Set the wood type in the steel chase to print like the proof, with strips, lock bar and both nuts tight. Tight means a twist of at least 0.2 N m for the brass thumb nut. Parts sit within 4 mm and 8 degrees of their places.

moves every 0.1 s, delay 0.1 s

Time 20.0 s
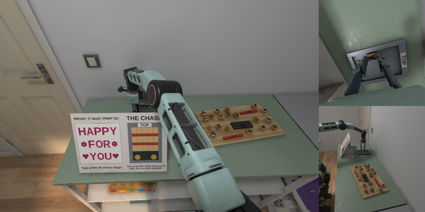C545 R464679416498600499504501600035e503579343

hold
hold
R500488500
R504477500
R520474501500501500500
R539480501500503500500
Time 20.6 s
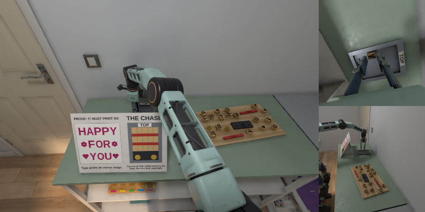C545 R464674416498600499504501600034e504575343

R553488502500507500500
R559494501499510500503
R562498501499511500503
R561499502499511499500
R561499501500512499500
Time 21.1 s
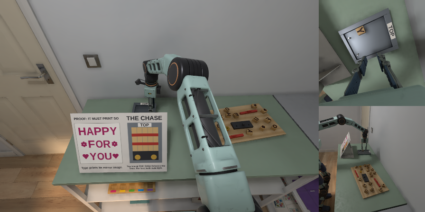C545 R488668417498600500515501599037e521560343

R561500502500512499500
R562500502499511499500
R563500502499511499500
R561500502500511499500
R561500502500512499500
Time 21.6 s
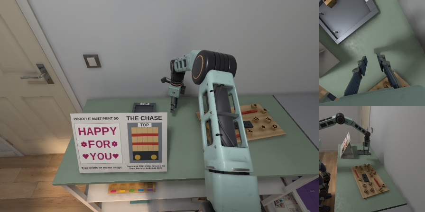C545 R525668418499600499538501593037e537556342

R561501502500512499500
R560502501500511500500
R558502501500509500500
R551505501500507499500
R538510501500504499500
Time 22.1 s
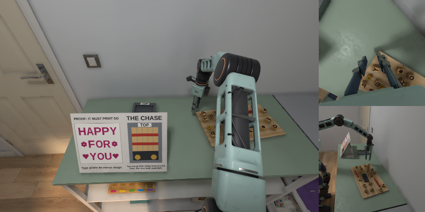C545 R558668419499600500556501583037e552559341

R522513501
R510509501
R504503500501501499500
hold
hold
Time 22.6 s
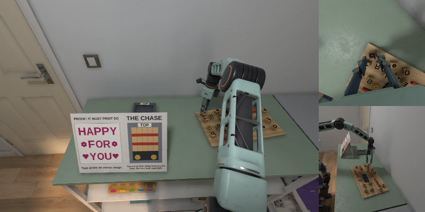C545 R569673419500600500559500581037e557564341

R502502500
R503505498500501500500
R503511498
R501515499
R500513500
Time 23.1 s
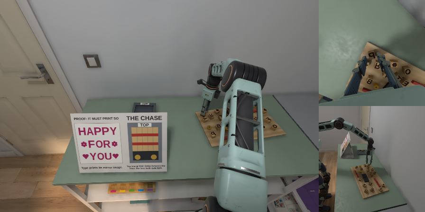C545 R571675419500600500560500580037e558565342

R500506501
R500502500
hold
R500500500
R500499501500500500479
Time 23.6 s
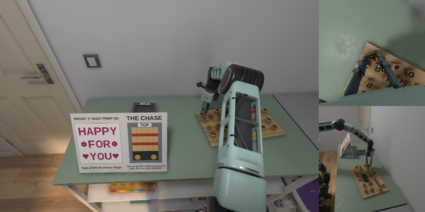C545 R571679418500600500560500580037e558567342

hold
hold
hold
hold
hold
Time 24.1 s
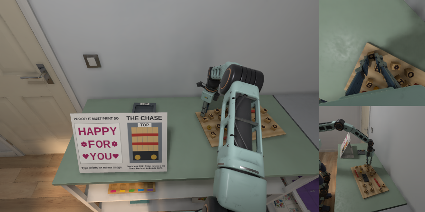C545 R571678419500600500560500580023e558567342

hold
R500500500500500500504
hold
hold
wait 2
R500489500
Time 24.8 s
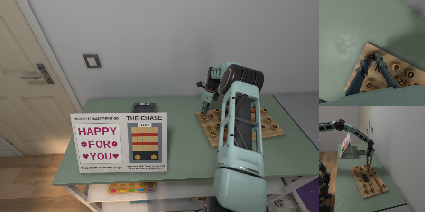C545 R571678419500600500560500580023e558567342

R498477500500501500500
R487469499500502500500
R472471498499505500500
R457479499499510500500
R446488499499515500500
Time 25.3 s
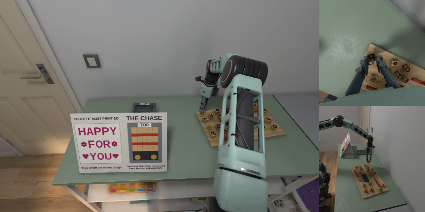C545 R565667418500600500563500577023e554558340

R441496498500518500500
R441499498500518500500
R441499498500518500500
R441500498499519500500
R440500498500519500500
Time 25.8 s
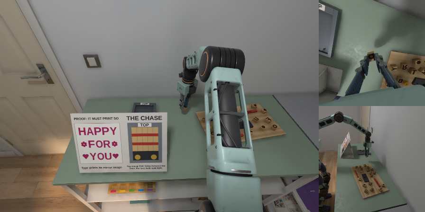C545 R534664418500600500584500554023e537552340

R441500499500518500500
R441500499500519500500
R441501499500519500500
R441501498501518500500
R442501498501518500500
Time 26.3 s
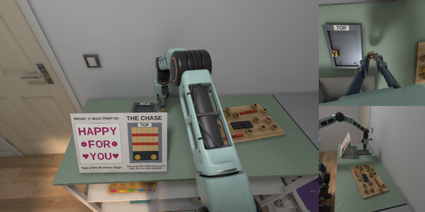C545 R505664417500600500597500524023e517555340

R446505499500515500500
R453509499500511500500
R467514499500507501500
R482516500
R494512500
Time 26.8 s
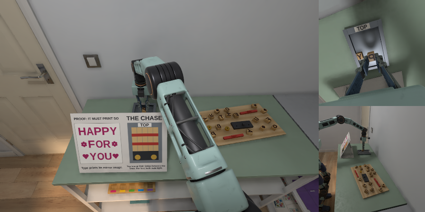C545 R475668416500600500600500497023e502564340

R498505500501500500500
R500500500
hold
hold
hold
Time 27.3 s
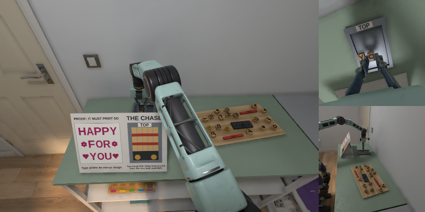C545 R473671416500600501600500496023e501566340

R499503499499500500500
R498507499
R499511499
R499513500
R500514500
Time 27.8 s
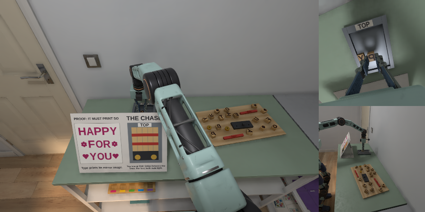C545 R473674416500600499600500496023e501568340

R500512500
R500507500
R500504500
R500502500
hold
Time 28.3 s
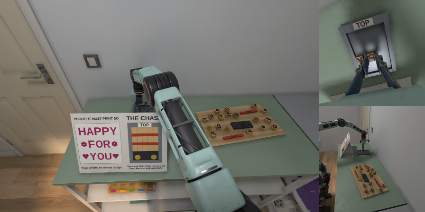C545 R473679416500600500600500496023e500572341

hold
R500501500500499500515
R500501500500499500505
hold
hold
hold
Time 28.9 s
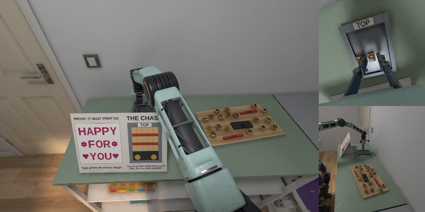C545 R473679416500600500600500497031e500572341

hold
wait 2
R500487500
R504475498500501500503
R520474493500504500500
R539481486500507500506
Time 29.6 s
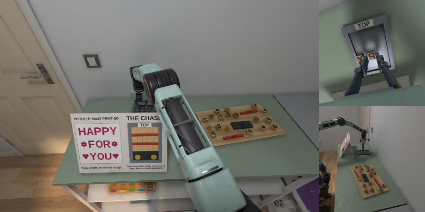C545 R474674415500600500600500497029e501568340

R553488482500513500500
R558493479499519500504
R559498479499521500500
R560499479499522499500
R562499478499522499500
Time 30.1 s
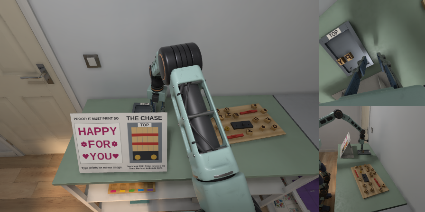C545 R500668406499600500596501471039e513547335

R558500479500522500500
R559500479500522500500
R559500479499522499500
R559500479499522499500
R559500479499522500500
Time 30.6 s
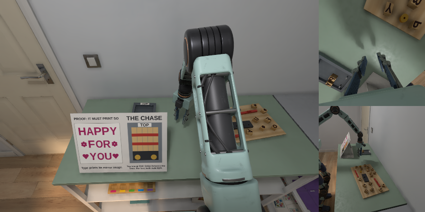C545 R533668395500600500575500434039e526537332

R560500479500522500500
R560501479500521499500
R555502481500517499500
R550505482499514500500
R538510486500509500500
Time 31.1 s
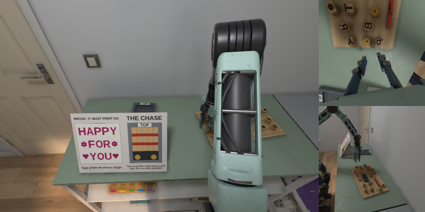C545 R562668384500600500547500412039e540534329

R523513492
R510509496500501499500
hold
hold
hold
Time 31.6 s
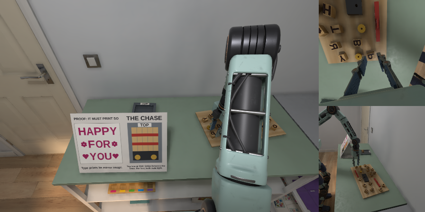C545 R576673379500600500537500407039e547536330

R500500500
hold
R500503501500501500503
R499508503500502500500
R499512503500503500500
R499512502
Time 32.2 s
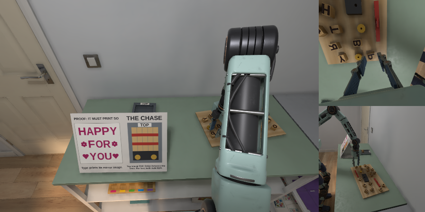C545 R576674379500600500536500407042e546537331

R500510500
R500506500
hold
hold
R500500499500500500480
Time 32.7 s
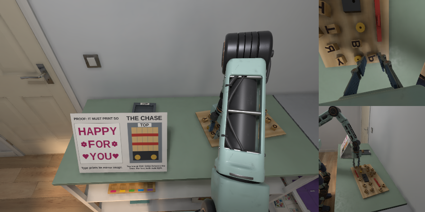C545 R576679380500600500534500406042e547540333

hold
hold
hold
hold
hold
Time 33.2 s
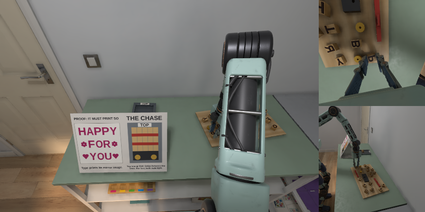C545 R576679380500600500534500406029e547540333

hold
R500500500500500500504
hold
hold
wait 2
R500488500
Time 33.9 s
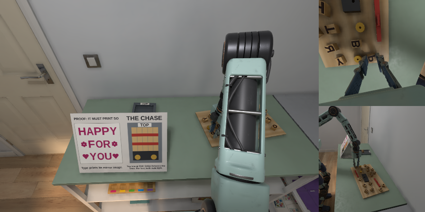C545 R576679380500600500534500406029e547540333

R498476501
R486469506
R471472511499502500500
R457480517499504500500
R447489520500506500500
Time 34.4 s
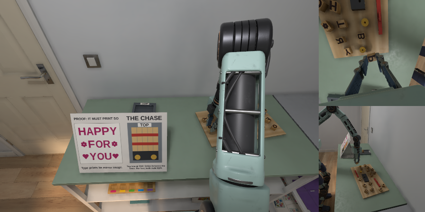C545 R567666383500600500532500405029e541534329

R443496521500507500500
R442499522500507500500
R443500522500507500500
R443500522500508500500
R442500522500508500500
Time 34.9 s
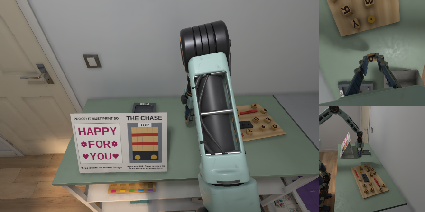C545 R536664395500600500519500402029e522536330

R442500522501507500500
R443501521501507500500
R443501522501507500500
R443501522501507501500
R442502522500507501500
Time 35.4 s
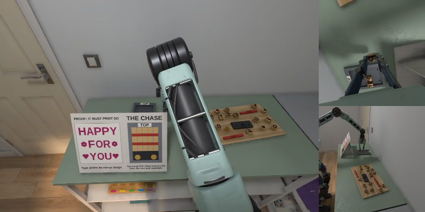C545 R505664407501600500505500400029e505545332

R447505520500506500500
R454508518501505500500
R469514512
R483517507
R493512503
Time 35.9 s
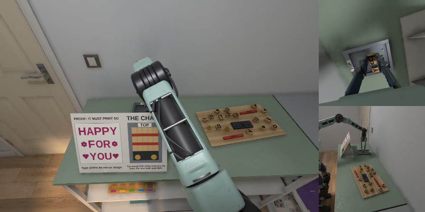C545 R482669415501600500497500400029e495562336

hold
hold
R501500500
hold
R500503501
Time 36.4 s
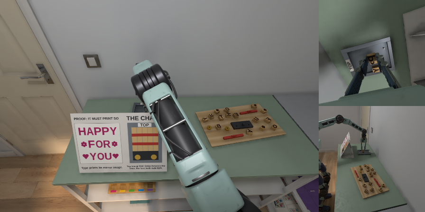C545 R480671416500600500497500400029e494565336

R499506501
R500509500
R499509500
R497506500
R493503501
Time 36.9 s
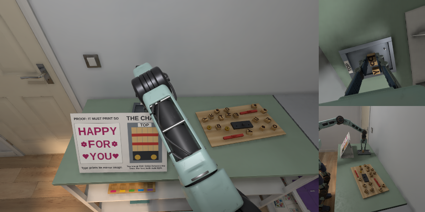C545 R480674416500600500497500400029e494567337

R491502500
R491501500
R492500500
R492499500
R495500500
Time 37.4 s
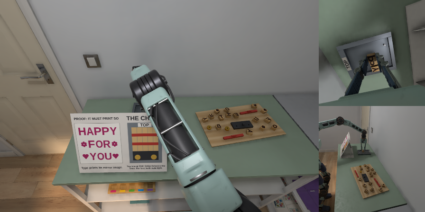C545 R476675416500600500497500400029e493570337

R497500501
R499502501
R500503500
R500506500
R500508500
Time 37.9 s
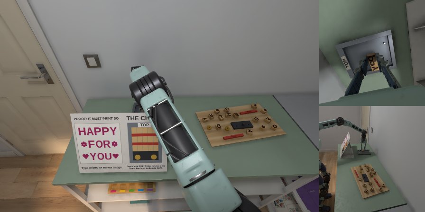C545 R474676416500600500497500400029e492571337

R500508500
R500505500
hold
hold
R500501500500501500514
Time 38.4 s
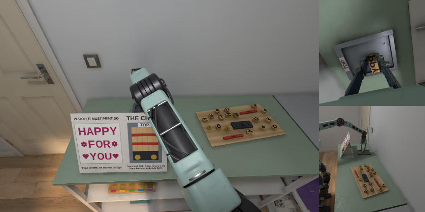C545 R474679416500600500497500400029e492573338

R500501500500500500505
R500501500500500500500
hold
hold
hold
R500488500
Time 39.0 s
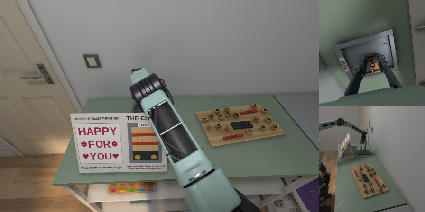C545 R474679416500600500496500400034e492573338

R503476499
R519474496500498500500
R537481492499496500503
R551488489499493500500
R557494488500490500500
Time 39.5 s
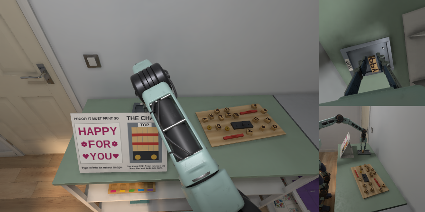C545 R483670414500600500499500400036e495562336

R559498487500487500500
R559499487499484500504
R560499487499483500500
R560500488500484500500
R560500487500484500500
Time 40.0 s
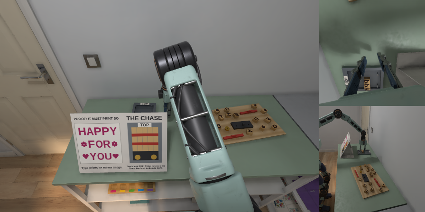C545 R514668408500600500525500403041e511548335

R559500487499484500500
R560500487499484500500
R559500488500484500500
R560500487500483500500
R559500487499484500500
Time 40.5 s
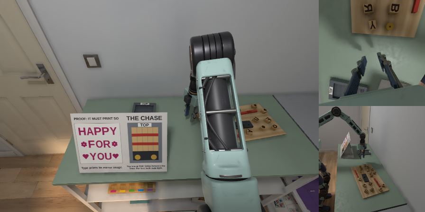C545 R547668401500600501553501415041e531542335

R559500488500484500500
R560499488500484500500
R559499487500484500500
R559500487500484500500
R560501487500483500500
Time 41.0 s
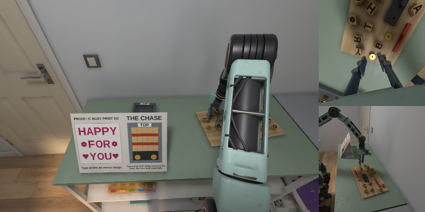C545 R576668395500600500574500432041e551542333

R559500488500484500500
R559501488500485500500
R559501488500486500500
R555503489500489500500
R549505490501492499500
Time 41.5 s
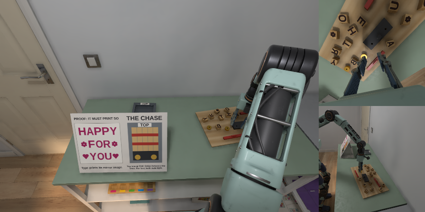C545 R612668387499600500591500460041e572547328

R536510492
R523513495500499500500
R510509498
R503503500
hold
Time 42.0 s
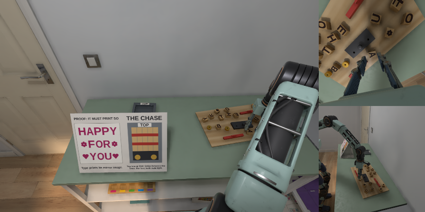C545 R629673383499600499594501467041e582556326

hold
hold
hold
R501505500
R502511499500499500500
R502513499
